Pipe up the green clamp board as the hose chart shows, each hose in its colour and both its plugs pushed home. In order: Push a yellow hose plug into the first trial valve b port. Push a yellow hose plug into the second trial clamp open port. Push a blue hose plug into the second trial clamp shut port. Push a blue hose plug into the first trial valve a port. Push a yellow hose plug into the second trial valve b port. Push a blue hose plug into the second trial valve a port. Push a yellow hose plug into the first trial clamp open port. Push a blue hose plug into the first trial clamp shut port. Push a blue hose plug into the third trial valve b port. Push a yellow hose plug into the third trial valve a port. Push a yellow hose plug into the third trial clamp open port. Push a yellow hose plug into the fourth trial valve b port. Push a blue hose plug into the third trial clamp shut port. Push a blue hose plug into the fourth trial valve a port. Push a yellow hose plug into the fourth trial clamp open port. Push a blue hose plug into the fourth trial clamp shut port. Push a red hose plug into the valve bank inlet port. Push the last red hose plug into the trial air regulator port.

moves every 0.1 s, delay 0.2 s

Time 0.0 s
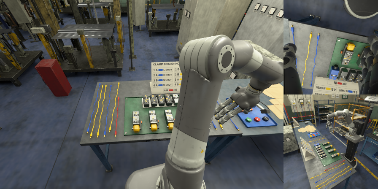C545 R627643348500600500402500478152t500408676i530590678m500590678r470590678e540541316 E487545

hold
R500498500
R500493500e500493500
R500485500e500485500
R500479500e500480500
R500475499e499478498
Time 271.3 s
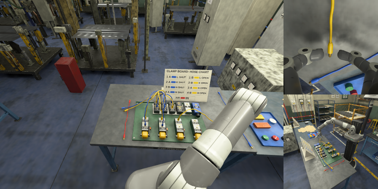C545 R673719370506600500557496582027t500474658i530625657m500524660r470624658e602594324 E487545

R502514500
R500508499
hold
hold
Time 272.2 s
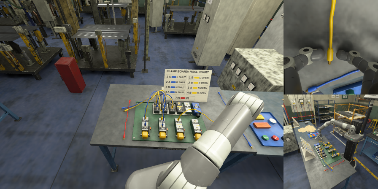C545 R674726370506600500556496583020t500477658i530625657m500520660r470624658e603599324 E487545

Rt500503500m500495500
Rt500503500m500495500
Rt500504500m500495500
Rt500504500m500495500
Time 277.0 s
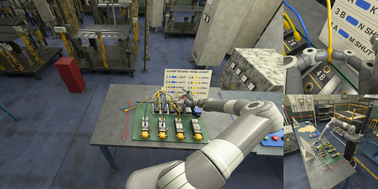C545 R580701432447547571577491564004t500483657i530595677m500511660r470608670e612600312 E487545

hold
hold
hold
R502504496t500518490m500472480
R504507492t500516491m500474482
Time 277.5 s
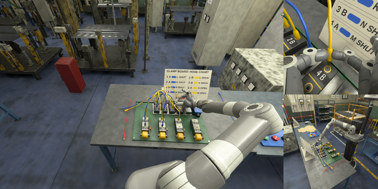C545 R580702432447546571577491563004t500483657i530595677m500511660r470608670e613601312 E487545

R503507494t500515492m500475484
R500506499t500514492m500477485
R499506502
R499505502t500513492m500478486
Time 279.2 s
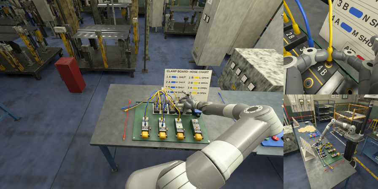C545 R581705431447546571577491563005t500483657i530595677m500511660r470608670e614604312 E487545

R502501497
R505500494
R508500491
R511501490
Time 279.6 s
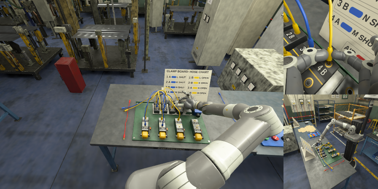C545 R582705430447546571577491563004t500483658i530595677m500511660r470608670e614603311 E487545

R511502490
R510503491
R507505494
R502504499
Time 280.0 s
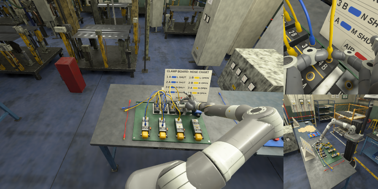C545 R584704427447546571577491563005t500482658i530595677m500511661r470608670e615603309 E487545

R500504502
R499505503
R498506504
R498505504
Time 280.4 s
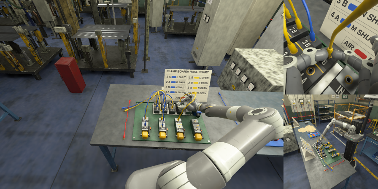C545 R585706427446546571577492563006t500482658i530595677m500511661r470608670e615604309 E487545

hold
hold
hold
hold
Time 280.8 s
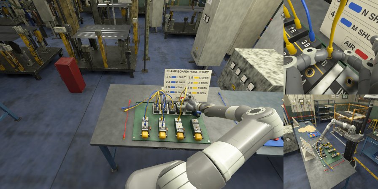C545 R584706427447546571577492563006t500482658i530595677m500511661r470608670e615604310 E487545

hold
hold
hold
hold
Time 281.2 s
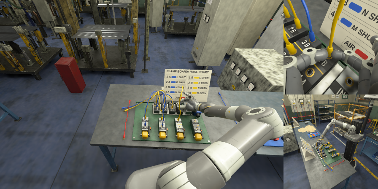C545 R584706427447546571577492563006t500482658i530595677m500511661r470608670e615604310 E487545

hold
hold
hold
hold
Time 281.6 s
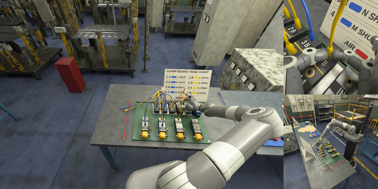C545 R584706427447546571577492563006t500482658i530595677m500511661r470608670e615604310 E487545

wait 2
R500502501t500509495m500485490
R500501501t500503499m500495498
R500499502t500499500m500501500
R499496502t500497500m500502500
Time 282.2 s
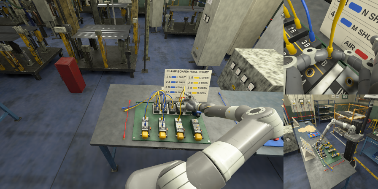C545 R584706427447546571577492563006t500482658i530595677m500511661r470608670e615604309 E487545

R498491503t500496500m500504500
R497487503t500495500i500502499m500506500r500501499
R498491502t500491499i500516491m500511499r500508494
Rt500495500i500519489m500508499r500511492
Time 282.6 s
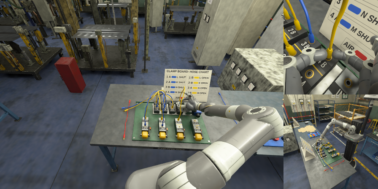C545 R584704428447546571577491563011t500479658i530595677m500514661r470608670e614601309 E487545

Rt500499500i500519488r500510492
Ri500515489r500506495
Ri500511491r500507494
Rt500507500i500508493m500495500r500509493
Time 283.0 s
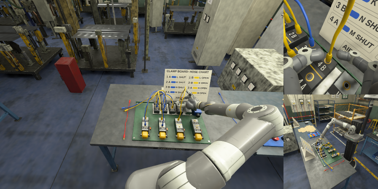C545 R584702428447546571577491563025t500474658i530615665m500523660r470616665e614601309 E487545

R500499501t500506500
R500498502m500495500
Rt500503500m500495500
R500500500t500503500m500495500
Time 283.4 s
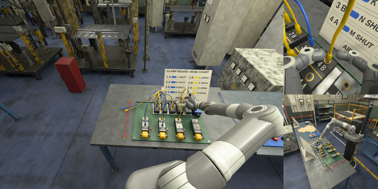C545 R584702428447546571577491563016t500480658i530624657m500519660r470624658e614601309 E487545

Rt500503500m500495500
Rt500504500m500495500
Rt500504500m500495500
Rt500499500m500495500
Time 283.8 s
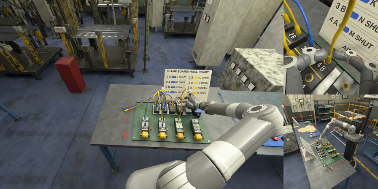C545 R584702429447546571577491563007t500482658i530624657m500513660r470623658e614601309 E487545

R500502500t500498499m500494499
R499505500t500505497i500499501m500493496r500501499
R498508500t500513493i500496503m500483488r500498502
R499510500t500520488i500494505m500474480r500494505
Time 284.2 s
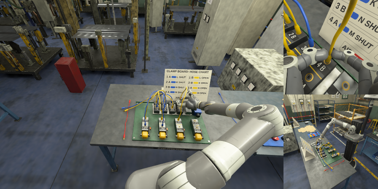C545 R584702429447546571577491563004t500482658i530624657m500509661r470623658e614601310 E487545

R500511500t500520487i500492506m500472478r500491507
R500513500t500519488i500492506m500472479r500491507
R500511500i500492506m500472480r500494504
Ri500492505r500497502
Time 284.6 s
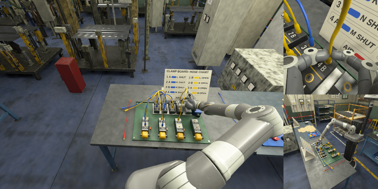C545 R583704429447546571577491563001t500485657i530619661m500509659r470616665e614603310 E487545

Ri500492505
Ri500492505
hold
Ri500494504
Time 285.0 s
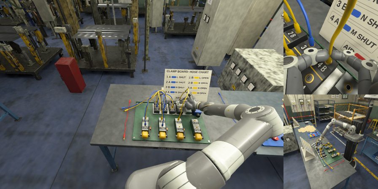C545 R583704429447546571577491563001t500485656i530608669m500509658r470606672e614603311 E487545

Ri500494504r500502498
Ri500493504
R501510500t500518489i500494503m500473481r500505497
R501507500t500512493i500504498m500481488r500508494
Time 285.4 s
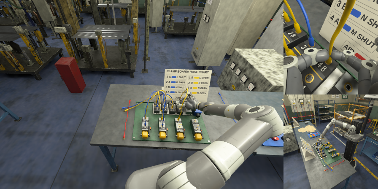C545 R583704430447546571577491563001t500485656i530601673m500509658r470604673e614603311 E487545

R501504500t500500499i500517490m500499497r500518487
R501503500t500491501i500521487m500512501r500514490
R501502500t500490502i500519487m500514502
R501498499t500490502i500513490m500513502r500505495
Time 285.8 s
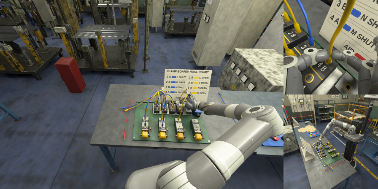C545 R583704429447546571577491563003t500484656i530608669m500511658r470612667e614602310 E487545

R501494498t500495501m500506501r500506494
R501495498t500499500m500501500r500506495
hold
hold
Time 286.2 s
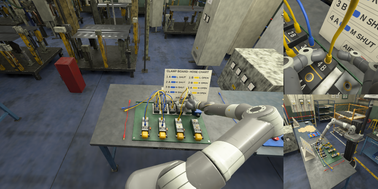C545 R584703428447546571577491563026t500474658i530624658m500524660r470622659e614601309 E487545

hold
Rt500505500m500496500
Rt500506500m500495500
Rm500495500
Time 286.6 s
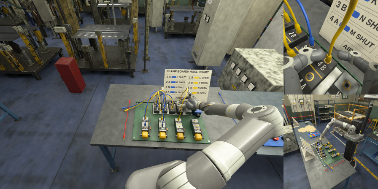C545 R584703428447546571577491563023t500476658i530624658m500522660r470625657e614601309 E487545

Rt500504500m500495500
Rm500495500
Rt500503500m500495500
Rt500504500m500495500
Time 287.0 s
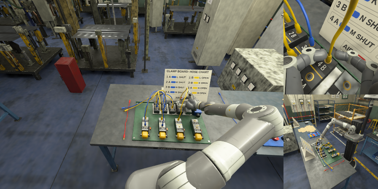C545 R584703428447546571577491563011t500481658i530624658m500516660r470625657e614601309 E487545

Rt500504500m500495500
Rt500504500m500495500
Rt500499499m500495500
Rt500499499m500494500
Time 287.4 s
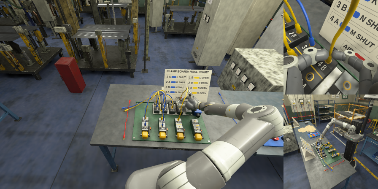C545 R584703428447546571577491563003t500484659i530624658m500511661r470625657e614601309 E487545

R499503502m500494499
R498505502t500501499m500499499
R498506501t500509496i500499501m500489493r500498502
R498507501t500516491i500496504m500478485r500495505
R499509501t500521488i500492507m500471478r500491508
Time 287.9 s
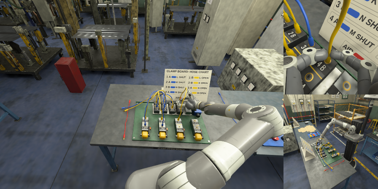C545 R583703429447546571577491563003t500482658i530624658m500508660r470625657e614602310 E487545

R499511501i500491507r500491507
R500512501t500519489i500492506r500492506
R500513501i500492506m500472480r500492506
Ri500492505r500492505
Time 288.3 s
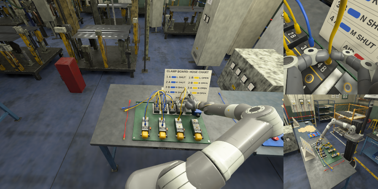C545 R583704430447546571577491563000t500485657i530615665m500507658r470615665e614603311 E487545

Ri500493504r500493505
hold
Ri500495503r500496502
R500512500i500494503r500499500
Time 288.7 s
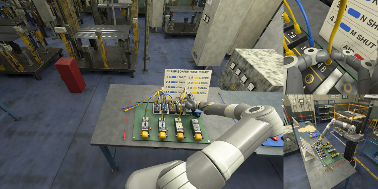C545 R583704430447546571577491563000t500485656i530606671m500507658r470607671e614603311 E487545

R500509500t500512493i500501499m500481487r500505496
R500506500t500500499i500514491m500500497r500513491
R500504500t500491502i500518488m500513501r500515489
R500503500t500489502i500516489m500516502r500514489
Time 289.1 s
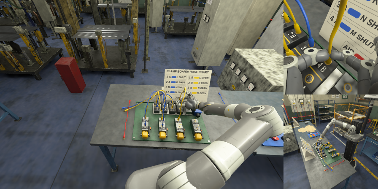C545 R583704430447546571577491563000t500485657i530603672m500508658r470607670e614602311 E487545

R501499499t500489503i500511491m500515503r500510492
R502494498t500495501m500507502
R502495497t500499500m500501501
hold
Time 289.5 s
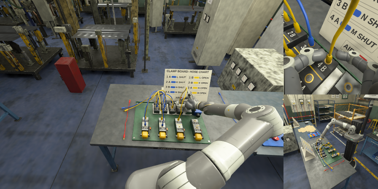C545 R583703429447546571577491563025t500475658i530622659m500523660r470624658e614601309 E487545

hold
hold
hold
hold
